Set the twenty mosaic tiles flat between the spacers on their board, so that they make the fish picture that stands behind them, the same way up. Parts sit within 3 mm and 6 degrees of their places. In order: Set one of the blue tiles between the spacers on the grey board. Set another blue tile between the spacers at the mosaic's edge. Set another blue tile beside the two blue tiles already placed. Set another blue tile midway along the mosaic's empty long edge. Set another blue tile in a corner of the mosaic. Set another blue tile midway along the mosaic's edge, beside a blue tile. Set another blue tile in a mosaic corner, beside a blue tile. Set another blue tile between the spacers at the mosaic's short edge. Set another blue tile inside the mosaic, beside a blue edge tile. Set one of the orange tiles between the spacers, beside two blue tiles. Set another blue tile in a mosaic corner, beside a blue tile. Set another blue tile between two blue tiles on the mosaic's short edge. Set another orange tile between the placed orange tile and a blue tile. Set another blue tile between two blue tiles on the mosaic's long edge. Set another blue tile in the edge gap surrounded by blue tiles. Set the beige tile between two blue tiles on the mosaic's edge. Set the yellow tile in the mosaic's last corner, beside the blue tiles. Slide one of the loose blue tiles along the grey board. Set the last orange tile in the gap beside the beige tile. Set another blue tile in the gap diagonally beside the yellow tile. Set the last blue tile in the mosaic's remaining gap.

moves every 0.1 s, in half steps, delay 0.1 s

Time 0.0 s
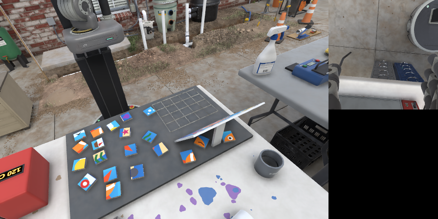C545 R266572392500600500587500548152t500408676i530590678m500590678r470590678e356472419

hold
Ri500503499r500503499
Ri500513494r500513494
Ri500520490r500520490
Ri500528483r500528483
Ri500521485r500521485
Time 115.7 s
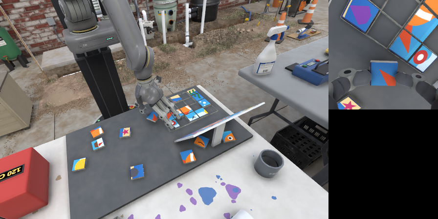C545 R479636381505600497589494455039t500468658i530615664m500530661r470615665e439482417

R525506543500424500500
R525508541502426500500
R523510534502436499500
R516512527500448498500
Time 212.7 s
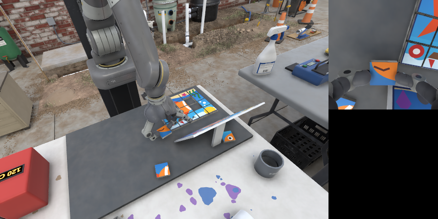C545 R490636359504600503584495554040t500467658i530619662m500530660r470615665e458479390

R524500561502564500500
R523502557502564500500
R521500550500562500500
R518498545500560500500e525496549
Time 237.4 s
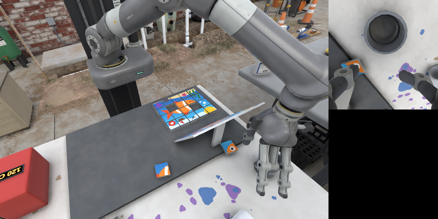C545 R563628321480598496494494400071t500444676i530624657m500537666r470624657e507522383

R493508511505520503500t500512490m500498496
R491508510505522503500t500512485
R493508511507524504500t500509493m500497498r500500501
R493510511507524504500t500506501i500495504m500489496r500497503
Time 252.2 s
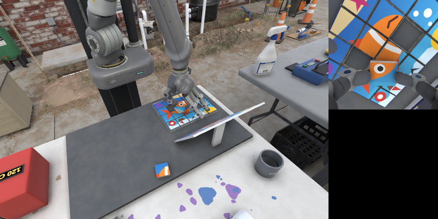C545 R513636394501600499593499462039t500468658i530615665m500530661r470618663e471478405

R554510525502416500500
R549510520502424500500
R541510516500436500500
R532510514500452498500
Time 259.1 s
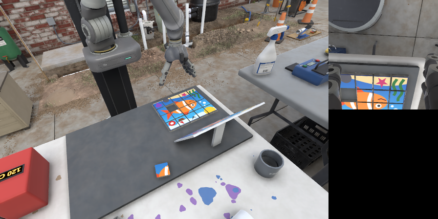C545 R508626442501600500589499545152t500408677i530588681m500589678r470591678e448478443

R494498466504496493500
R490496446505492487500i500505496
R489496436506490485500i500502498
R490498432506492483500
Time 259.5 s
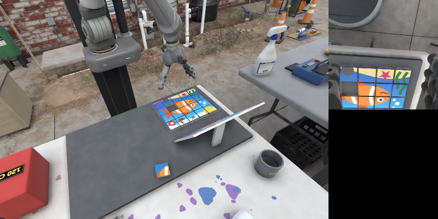C545 R507625433507600503587492549152t500407676i530591678m500590678r470591678e444477439

R490498430506492483500e461504458
R488496429506492483500e462506462
R490496430506492483500e457510455
R490498430506492483500
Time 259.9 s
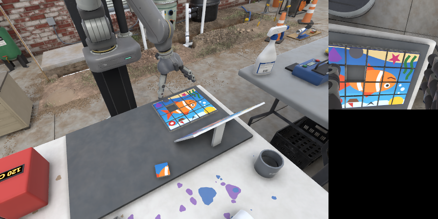C545 R505625417520598509582478553152t500407676i530590678m500590678r470591678e435478430

R487498427506492483500
R487496427506492483500
R487496425507492481500
R488498413506490477500
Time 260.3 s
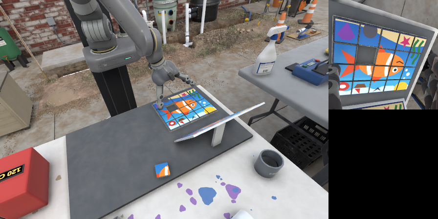C545 R503624401532594516574465557152t500407676i530590678m500590678r470591678e423483416

R485498402506488475500
R483496391509486473500
R483496385509486471500
R482496380508488469500
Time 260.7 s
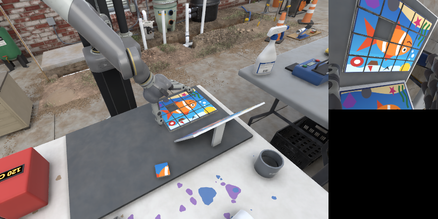C545 R500623379547585525560449561152t500407676i530590678m500590678r470591678e404497399

R483496383508490469500
R487496394507490473500
R489498409506490477500
R491500428505492481500
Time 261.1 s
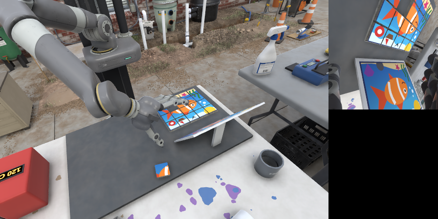C545 R496621354562571534541434563152t500407676i530590678m500590678r470591678e388520385

R493500445503496486500
R495500468502498492500
R498500489
hold
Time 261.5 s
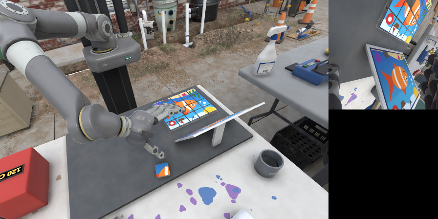C545 R495621344566564539533429562152t500407676i530590678m500590678r470591678e387532380

hold
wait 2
R502498500
hold
hold
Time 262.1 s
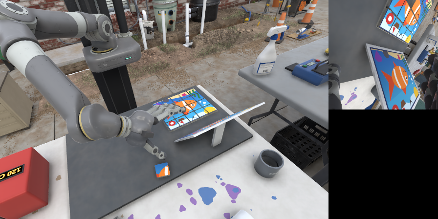C545 R495621344566564538533429562152t500407676i530590678m500590678r470591678e387532380

hold
R501510502
R501518502
R500518500
R499510498
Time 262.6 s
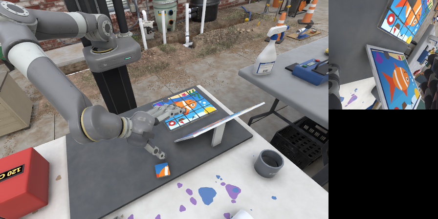C545 R495623344566564538533429562152t500407676i530590678m500590678r470591678e387533379

R501504496
R502500492
R500500492
R496500493
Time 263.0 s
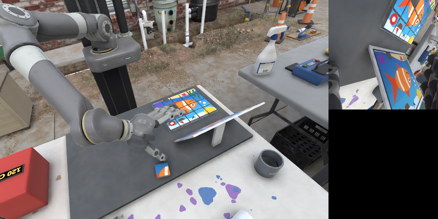C545 R496624343567564538533429562152t500407676i530590678m500590678r470591678e388535379

R494500490
R491500487
R491500486
R493500488
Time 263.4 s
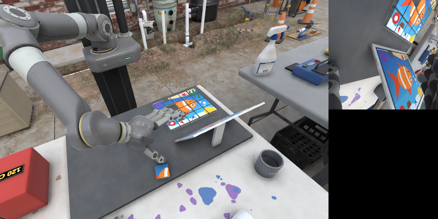C545 R494624341566564538533429562152t500407676i530590678m500590678r470591678e388535379

R496500493
R497500495
R498500500
R499498506
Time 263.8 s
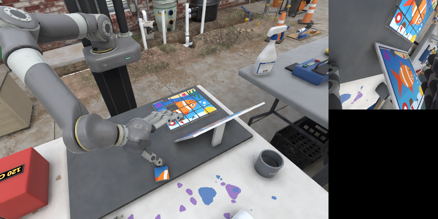C545 R493624339566564538533429562152t500407676i530590678m500590678r470591678e388536378

R499486506
R496472501
R484458498
R476450496
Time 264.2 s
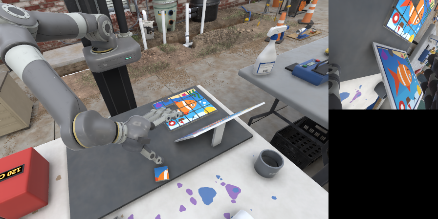C545 R492621339567564538533429562152t500407676i530590678m500590678r470591678e387534379

R482466498
R496488499
hold
hold
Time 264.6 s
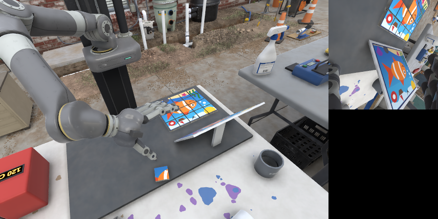C545 R489614339566564538533429562152t500407676i530590678m500590678r470591678e385529381

hold
Ri500506497r500506498
Ri500517491r500517491
Ri500522488r500520489
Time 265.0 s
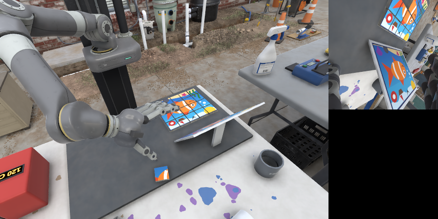C545 R489614339566564538533429562152t500407676i530592678m500590678r470592678e385530381

Ri500521487r500524484
Ri500516489r500518487
Ri500512491r500513490
Ri500509493
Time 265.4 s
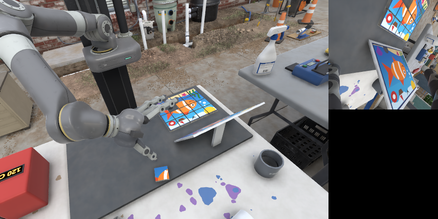C545 R489614339566564538533429562152t500407676i530616664m500590678r470618662e385530381

hold
R498500500t500505500m500495500
R495504495500502502500t500512500m500488500
R494506490499506506500m500488500
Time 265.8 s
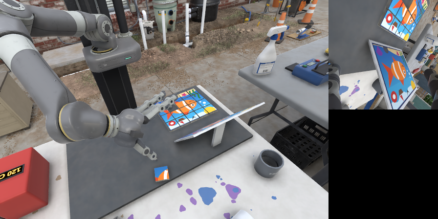C545 R489614339566564538533429562152t500408676i530625656m500589678r470625657e385530381

R494506490500506508500t500509499m500489500
R492506490500506508500t500508499m500489500
R491508486500508508500t500507500m500489500
R489510485500508510500t500507500m500489500
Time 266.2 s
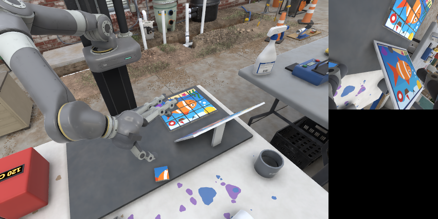C545 R487616336565568535539431561128t500421676i530625656m500573678r470625657e386528382

R490512483499508512500t500507500m500489500
R488514481499510512500t500508499m500488500
R486514480499512512500t500508499m500488500
R484514480499512512500t500508500m500488500
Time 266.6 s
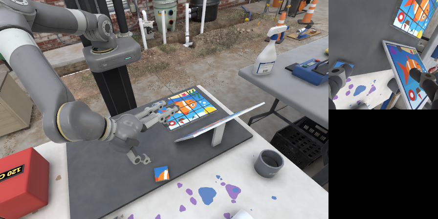C545 R485619332561573531549435558106t500430676i530625656m500559678r470625657e388526382

R487514478499512514500t500509500m500488495
R485518476498514516500t500509500m500488490
R485518476498514516500t500510500m500488485
R485516476500514516500t500510500m500496493
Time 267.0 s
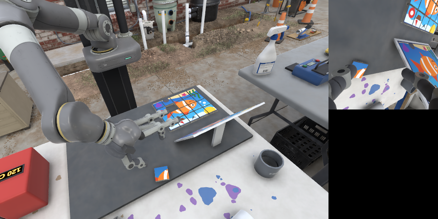C545 R481623327556579524561441552080t500439676i530625656m500543673r470625657e392523382

R485518476500514516500t500510499m500497493
R487518476498512516500t500511493
R489516479498512516500t500512488
R494514482498512516500t500511486m500501500
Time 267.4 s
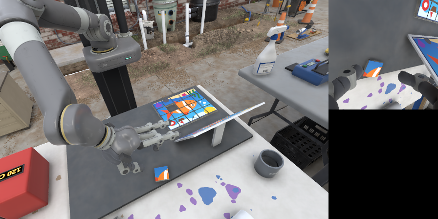C545 R478627322548586519573449545061t500451674i530625657m500536662r470625657e397522382

R495514480496514516500t500509497i500498502m500494498r500498502
R495516480496514516500t500498502i500499500m500500499r500500499
R497516485498512516500t500500498m500501500r500500499
R501514488498512516500t500500494i500502498r500501499
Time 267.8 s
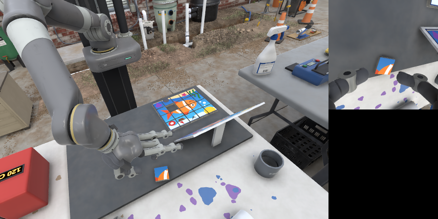C545 R476631317538592512584460537049t500461666i530623659m500533661r470623658e406520382

R504512491496512516500i500503497
R506512491496512516500i500503497
R508512494498512516500i500505496
R510512494499510514500i500503497
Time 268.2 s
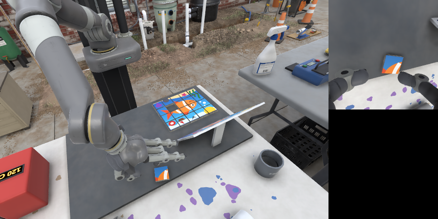C545 R477634315529595508590470530049t500463659i530621661m500535661r470625657e412519382

R515512499497510514500
R518510502497510514500i500504496
R519508505497508514500
R519508505497508514500i500505496
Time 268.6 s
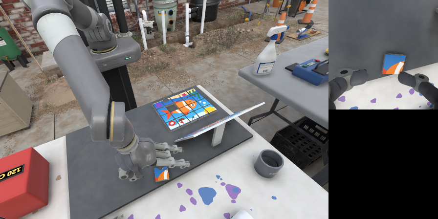C545 R480636314518598504596482522050t500462659i530620661m500535661r470625657e423518383

R519508505497506512500i500505496
R519506505498506510500
R517504506498506508500i500501499
R515504506498504508500i500501499
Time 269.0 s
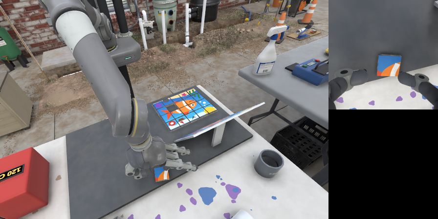C545 R484638315510599502598489518050t500462659i530624658m500535661r470625657e429519384

R515504506498504508500
R515506506498504508500i500502498
R509504504
hold
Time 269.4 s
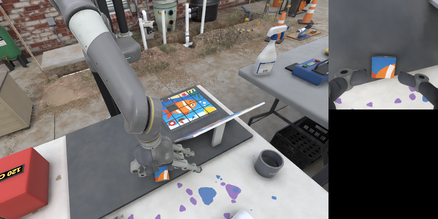C545 R487639316504600501599495515050t500462659i530623659m500535661r470625657e435519385

hold
hold
hold
R498512500
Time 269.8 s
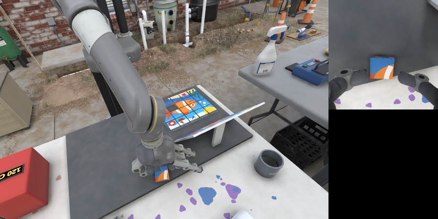C545 R487639316504600500599496515050t500462659i530623659m500535661r470625657e436519385

R498524500i500503497
R500526498
R500518498500500500500
R500510500
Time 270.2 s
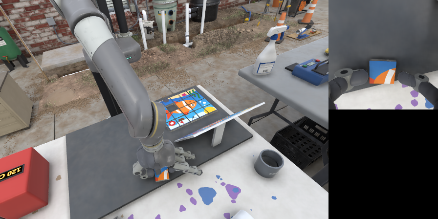C545 R487644316504600501599496515050t500462659i530623659m500535661r470625657e436521384

hold
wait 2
Rt500505499i500502498m500495499
hold
hold
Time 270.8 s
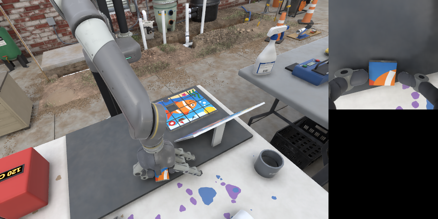C545 R487645316504600501599496515049t500463659i530622659m500535661r470625657e436522384

Rt500502499m500494499
Rm500494499
Rt500503499m500499499
Rt500504499i500502498m500498499r500497502
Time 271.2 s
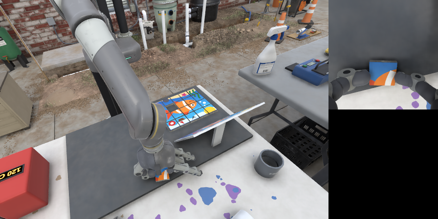C545 R487645316504600501599496515039t500466658i530621660m500529660r470625657e436522384

Ri500500499r500494505
Ri500499501r500494505
Rr500495504
Ri500501499r500496503
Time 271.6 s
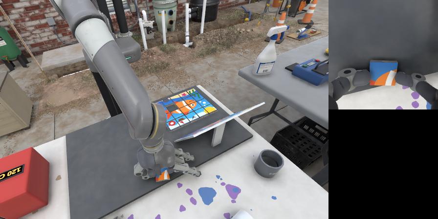C545 R487645316504600501599496515039t500467658i530618663m500530660r470620661e436522384

hold
Rr500498502
R500490500i500498501
R500474500
